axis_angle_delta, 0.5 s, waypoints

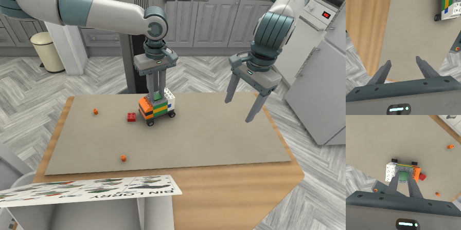R 532 97 121, 0 0 -100, 42 -91 0, 30. L 651 369 157, 0 0 -100, -90 -43 0, 90. Base. Camera 1064 92 594, -67 9 -74, 8 100 5

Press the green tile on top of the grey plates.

right position: 0.0 -0.1 0.0; rotation: -0.61 0.78 -0.11 0.2; gripper: 4.1
left position: 0.0 0.0 0.0
base: 0.0 0.0 0.0
